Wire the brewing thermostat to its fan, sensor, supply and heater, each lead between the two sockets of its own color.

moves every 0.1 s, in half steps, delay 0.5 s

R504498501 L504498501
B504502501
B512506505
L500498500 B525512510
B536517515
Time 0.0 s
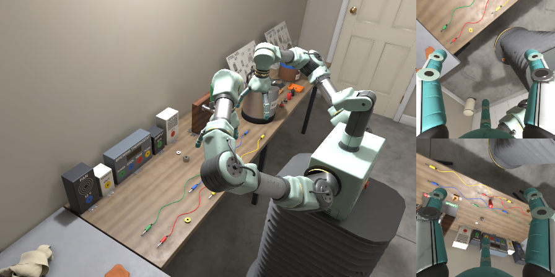C536 R560680555500600500439500421142t500418647i571541647m429541647e619641588 L519670469500600500561500579142t500582647i571459647m429459647e516640405

B544521518
B547523520
B547522520
R509494493 B542520518
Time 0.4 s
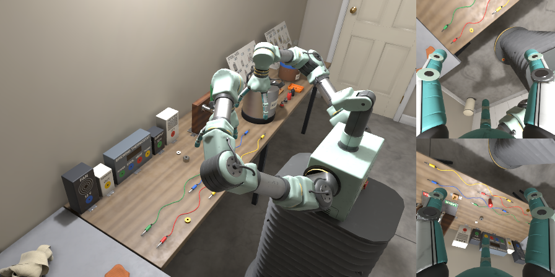C536 R557680555499600500440500420142t500418647i571541647m429541647e616641588 L517669469500600500560500580142t500582647i571459647m429459647e514640405

B533516514
B521511509
B509505504
hold
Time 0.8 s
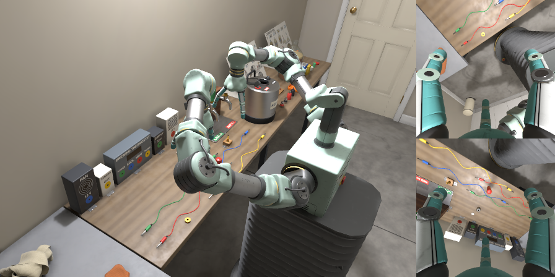C536 R531681556501600500444500417142t500418647i571541647m429541647e592642591 L495670467501600500556500583142t500582647i571459647m429459647e499640404

hold
hold
hold
hold
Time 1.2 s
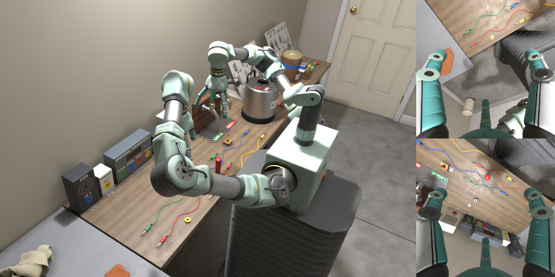C536 R515681554501600500447500415142t500418647i571541647m429541647e572641592 L482670464501600500553500585142t500582647i571459647m429459647e487640401

hold
hold
hold
hold
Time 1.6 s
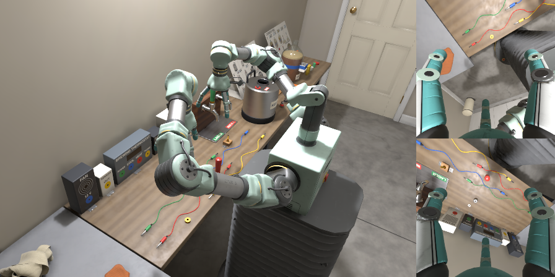C536 R517680554500600500447500415142t500418647i571541647m429541647e572641592 L484669464500600500553500585142t500582647i571459647m429459647e487640401

hold
hold
R505504505t500504500i497498500m503498500 L498502500502494500500t500496500i496502500m504502500
R510510512502500498500t500512500i490494500m510494500 L497508495502488498500t500488500i489506500m511506500
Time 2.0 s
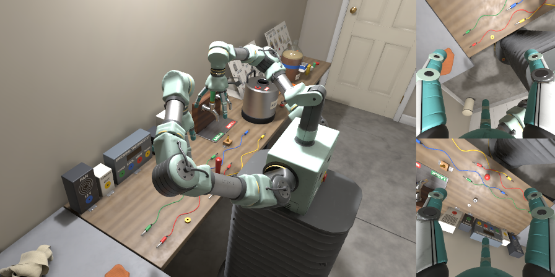C536 R515680554500600500447500415142t500418647i571541647m429541647e571641592 L483670464500600500553500585142t500582647i571459647m429459647e486640401

R518522523507500497500i490494500m510494500 L489520492507474497500t500488500i490506500m510506500
R524536537509500495500t500510499i491495499m509495499 L482532487509462495500t500490500i491506500m509506500
R532550550512500492500t500506500i491495500m509495500 L472546483513448496500t500494500i491506500m509506500
R538560561514500490500t500505500i490495500m510495500 L465556480515438496500t500495500i490506500m510505500
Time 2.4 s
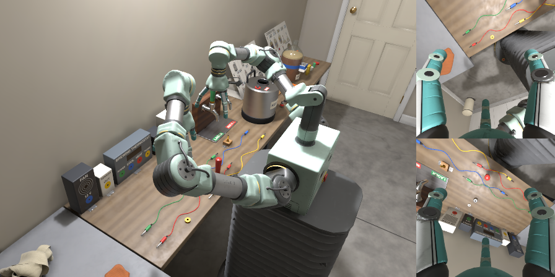C536 R515680554500600500447500415142t500418647i571541647m429541647e571641592 L483670464500600500553500585142t500582647i571459647m429459647e486640401

R543566570516500491500t500505500i490494500m510494500 L461564479517432497500t500495500i490505500m510505500
R547568573516500491500t500506500i490494500m510494500 L461568479519430497500t500494500i490505500m510505500
R550570577516500491500t500508500i490494500m510494500 L461570477520430499500t500493500i490505500m510506500
R551572580516500491500t500508500i490494500m510494500 L461572477520430501500t500492500i490506500m510506500
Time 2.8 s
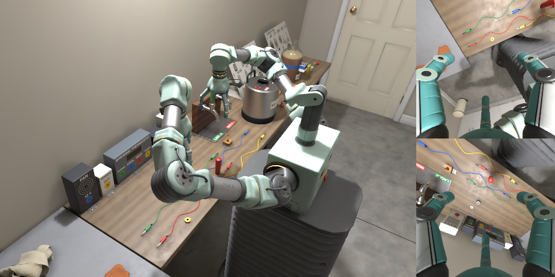C536 R518684558502600503447504415120t500432647i559534647m441534647e573642594 L481673463502600503541496591120t500568647i559466647m441466647e485643399

R551574582516500491500t500509500i490494500m510494500 L459576477520430503500t500491500i490506500m510506500
R551576582518500491500t500508500i490494500m510494500 L459576477517428505500t500491500i490506500m510506500
R553576584518500491500t500509500i489494500m511494500 L459578477517428507500t500491500i489506500m511506500
R553576584516500491500t500510500i489494500m511494500 L461578477517428509500t500491500i489506500m511506500
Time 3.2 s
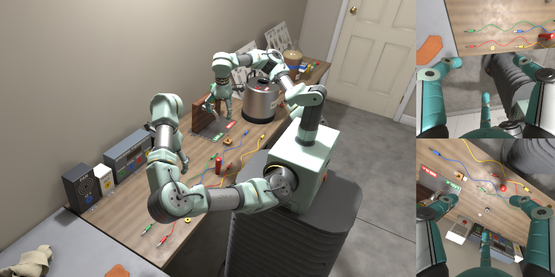C536 R524695569507599511447513416097t500439647i547527647m453527647e578646599 L474683460501599513506487599097t500561647i547473647m453473647e483655392

R553576584516500491500t500512500i489494500m511494500 L461578477516430511500t500488500i489506500m511506500
R553578584516500489500t500512500i489494500m511494500 L461578477516430511500t500488500i489507500m511507500
R553576584516500489500t500512500i490494500m510494500 L459576479514430513500t500487500i490506500m510506500
R551576582516500489500t500513500i495497500m505497500 L459576479514428515500t500487499i495503499m505503499
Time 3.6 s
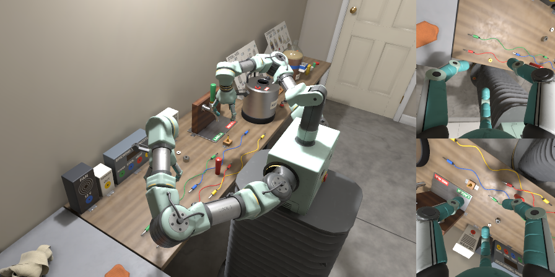C536 R532706582512597520448523418072t500449647i535520647m465520647e585651605 L467696457492597522469477592072t500550647i535480647m465480647e485667383

R549576579516500491500t500512500i496498500m504498500 L459574479511428516500t500487499i496502499m504502499
R550576577518500491500t500504500i497498499m503498499 L461572479511428516500t500496498i494504497m506504497
R546576575518500491500t500509496i485491493m515491493 L461568479509430518500t500486494i478513488m522513488
R547576573518500491500t500504500i500499500m501500500 L461566479507430517500t500497501i500500501m500500501
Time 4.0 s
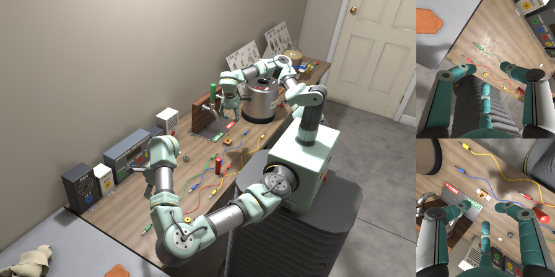C536 R540719595518594528450533420043t500463647i523513647m477513647e592657609 L460708454478594525439467572043t500537647i522487647m478487647e488676376

R543574570516500491500t500511496i489494494m511494494 L459562481505430519500t500500502
R542572566516500491500t500520490i480488485m520488485 L458558483503430519500t500502503
R538570561516500491500t500499501i506503502m494503502 L458554483501428520500i505497502m495497502
R535568555516500491500i511507506 L460548483501430520500e457508552
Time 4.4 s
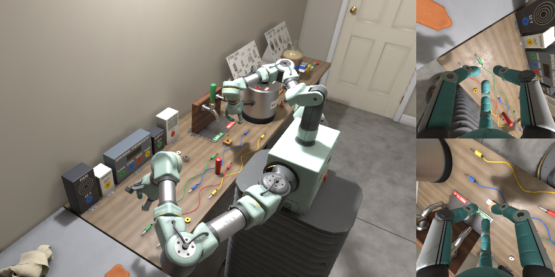C536 R548731608523591536452542423027t500475647i517510647m483510647e598662612 L453720450462591519420458542024t500524645i515491645m485491645e491681372

R531562546515500492500 L464542484499436518500e460482556
R524556539513498492500 L466532486497444516500e460458558
R521552532511498494500 L468526484498450514500e463450561
R519554530511498494500 L465520482496454511500e468450557
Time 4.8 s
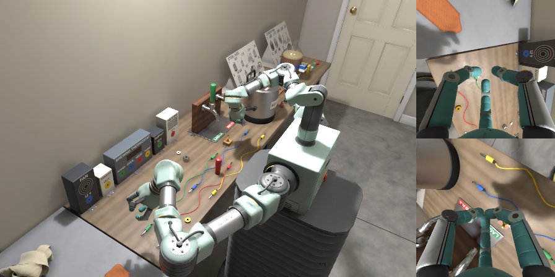C536 R554743619528586543454551427000t500490641i506501640m495501640e601668614 L446730447449586505415449509022t500521646i516491647m484491647e489684374

R520558528509500495500 L461518479496458511500e473462550
R518554523507500495500 L463512481496468510500
R513542516505500497500 L470508485497478506500
R509526510 L481504491
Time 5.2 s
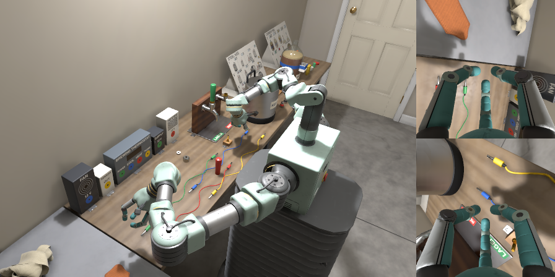C536 R559753626532581550457559432023t500480646i516509647m483509646e601674615 L439737444443581486421441481023t500520646i517490647m483490647e483683382

R506512503502500500500
hold
R502498500
hold
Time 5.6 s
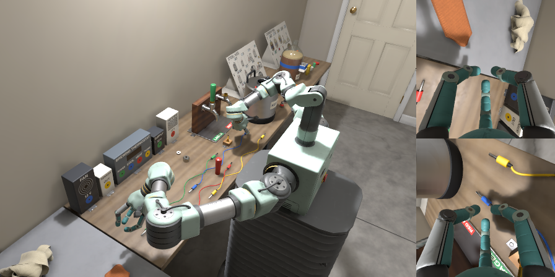C536 R561760630534578553459563434023t500480646i517509647m483510646e600679616 L434740441443578473430437467023t500520646i517490647m483490647e479677390

hold
hold
hold
R502494498 L504494499
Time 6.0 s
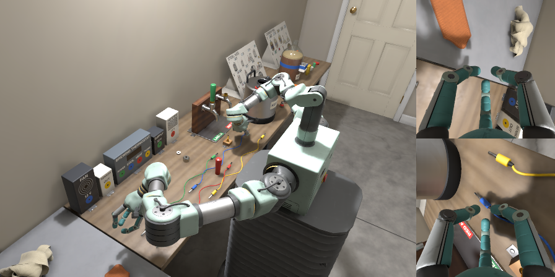C536 R562764632535577554459564435023t500480646i517509647m483510646e600682616 L431741440444577470432436464023t500520646i517490647m483490647e478677391

hold
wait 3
R504504503
R507512507
R510522512
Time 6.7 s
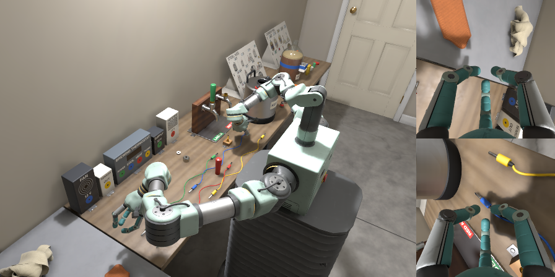C536 R562764632534577554459564435023t500480646i517509647m483510646e600682616 L432740440444577470432436464023t500520646i517490647m483490647e478676391

R514528515
R512530514
R510526510
R507522507
R505518505
R504516503
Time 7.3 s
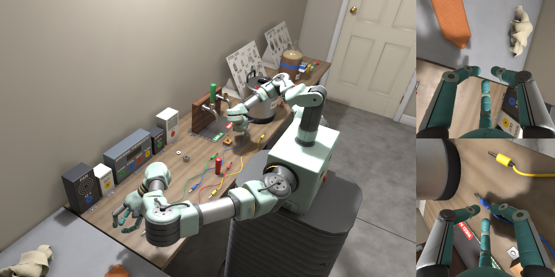C536 R563765633534577554459564435023t500480646i517509647m483510646e601683616 L432740440444577470432436464023t500520646i517490647m483490647e478676391

R504512503
hold
Ri501504501
Rm499504502
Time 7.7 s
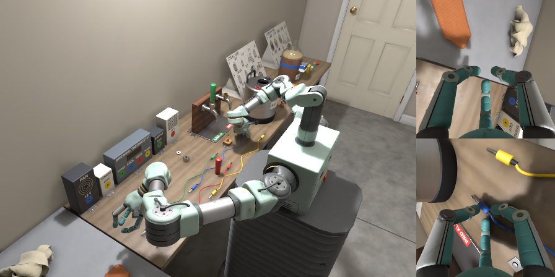C536 R564770635534577554459564435023t500480646i517509647m483510646e602686616 L432740440444577470432436464023t500520646i517490647m483490647e478676391

Ri501506501
Rm498505503
Ri501507502m497506503
Ri488497500m510496500
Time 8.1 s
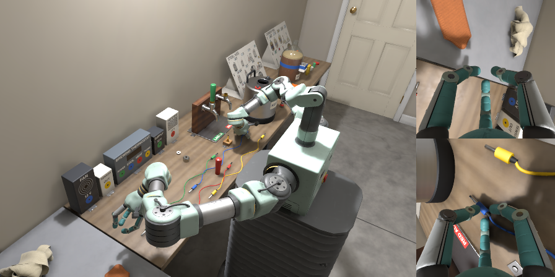C536 R564771635534577554459564435021t500480646i517507646m484507645e601687616 L432740440444577470432436464023t500520646i517490647m483490647e478676391

Ri480492491m521491488
Rm520492488
Ri487495492m515494489
Ri488499494m514498492
Ri488500495
Rm514499493
Ri488500495
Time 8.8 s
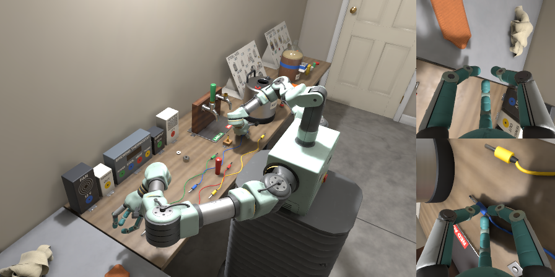C536 R564772635534577554459564435011t500480646i510504645m491504645e601687616 L432740440444577470432436464023t500520646i517490647m483490647e478676391

hold
Ri488500495m513498493
hold
hold
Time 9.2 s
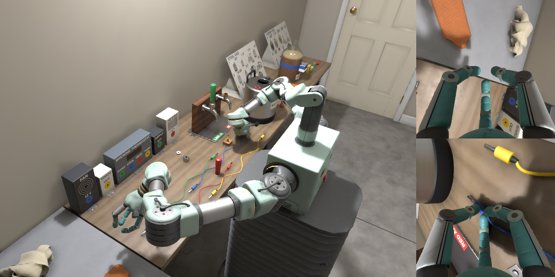C536 R565773635534577554459564435009t500479646i509501643m492501642e602687616 L432740440444577470432436464023t500520646i517490647m483490647e478676391

R500490498
R500480498
R499458496500498500500
R499434492500496500500
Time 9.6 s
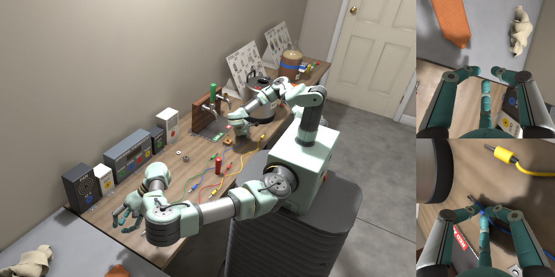C536 R565773635534577554459564435009t500480646i509502644m492502643e602687616 L432740440444577470432436464023t500520646i517490647m483490647e478676391

R496404487500494500500e510438500
R493382483500492500500e511420496
R486366475500492500500
R481360466500492500500
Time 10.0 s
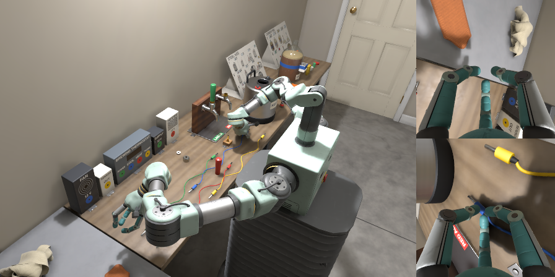C536 R565772635534577554459564435009t500480646i509502644m492502643e602687616 L432740440444577470432436464023t500520646i517490647m483490647e478676391

R475356457500492500500
R468356450502490500500
R461362443500490498500
R454368435500490498500
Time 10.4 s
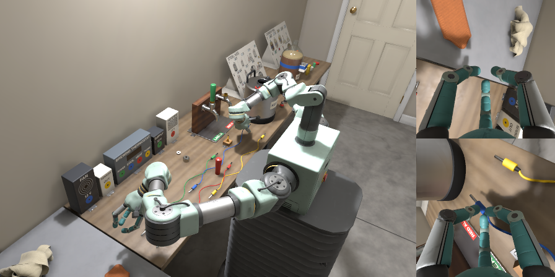C536 R564759634533577555461564434009t500480646i509502644m493501643e604679616 L432740440444577470432436464023t500520646i517490647m483490647e478676391

R447376430500492498500
R441382427500492500500
R441394429500492500500
R444406434500492500500
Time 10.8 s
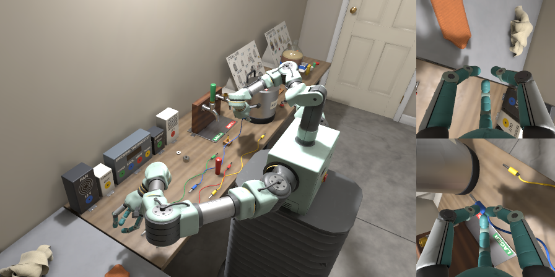C536 R560738628530577557464564432009t500480646i509503644m493501643e604665614 L432740440444577470432436464023t500520646i517490647m483490647e478676391

R456430448500494500500
R470450462
R483472479500498500500
hold
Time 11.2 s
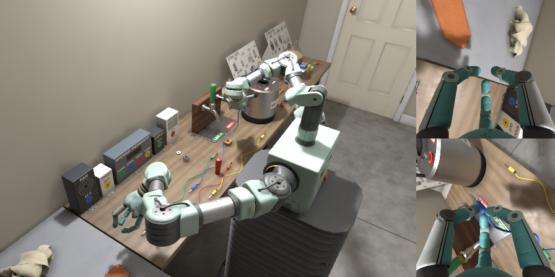C536 R552718618527577558468564430009t500480646i509503644m493501643e598651608 L432740440444577470432436464023t500520646i517490647m483490647e478676391

hold
R502496500
hold
hold
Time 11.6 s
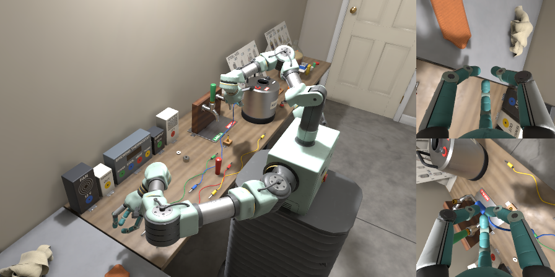C536 R544707610525576559470564429009t500480646i509503644m493501643e591642602 L432740440444577470432436464023t500520646i517490647m483490647e478676391

hold
hold
R504498501
hold
hold
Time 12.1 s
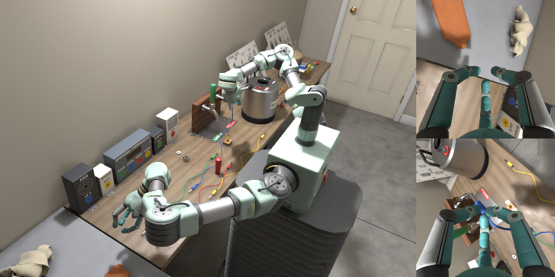C536 R542704608525576560471564429009t500480646i509503644m493501643e590641601 L432740440444577470432436464023t500520646i517490647m483490647e478676391

R496492497500496500500
R485482491500492500500
R464464484500486500500
R444450474502478500500
R420436468502472500500
R403430463502464500500
R387434463502462500500
R378442465502460500500
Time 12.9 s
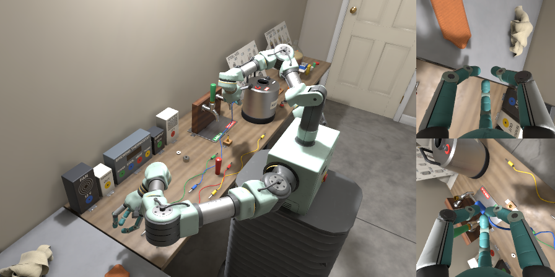C536 R541703607523576560473564429009t500480646i509503644m493501643e590641601 L432740440444577470432436464023t500520646i517490647m483490647e478676391

R372458468502460500500
R367472469502460502500
R366486465502458502500
R367496461502458502500
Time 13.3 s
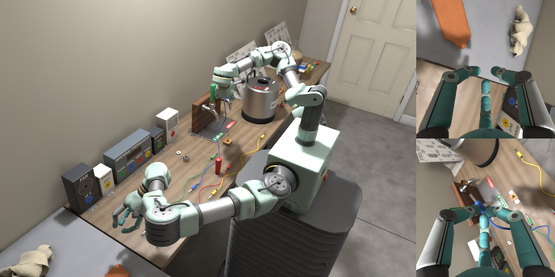C536 R528694603514576564484565426009t500480646i509503644m493501643e584636595 L432740440444577470432436464023t500520646i517490647m483490647e478676391

R370504454502458502500
R374512444502460502500
R379520433502460502500
R387528426504460503500
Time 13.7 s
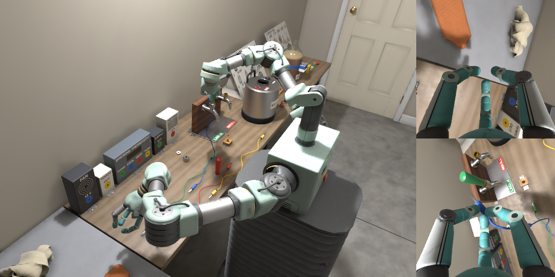C536 R507687598501575566500566425009t500480646i509503644m493501643e573633587 L432740440444577470432436464023t500520646i517490647m483490647e478676391

R394536417502460502500
R401544412502460502500
R410552406502460502500
R419560403502460502500
